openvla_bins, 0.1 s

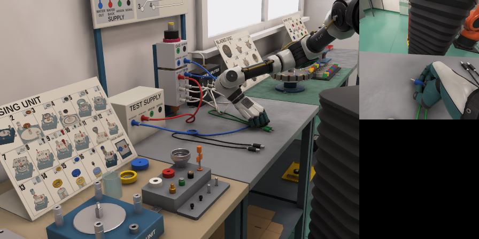R 323 23 1506, 40 75 53, 56 26 -79, 1, tips 18 34 104, 19 58 106, 7 43 72, -10 40 64, -21 39 58. Base. Camera 548, -4 -94 -34

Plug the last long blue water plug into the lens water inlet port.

128 127 128 128 128 128 0 128 128 128 128 127 128 128 128 127 128 128 127 128 128 128 128 128 128
